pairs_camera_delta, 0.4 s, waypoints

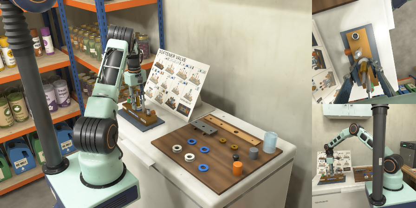R -92 1 1522, 7 89 46, -81 32 -50, 39. Base. Camera 784, -7 -88 -46

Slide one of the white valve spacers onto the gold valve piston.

position x=+0 y=+0 z=+0 rotation rx=+0.1 ry=+0.0 rz=+0.0 grip=+15 | base forward=+0 left=-1 turn_left=+0.0
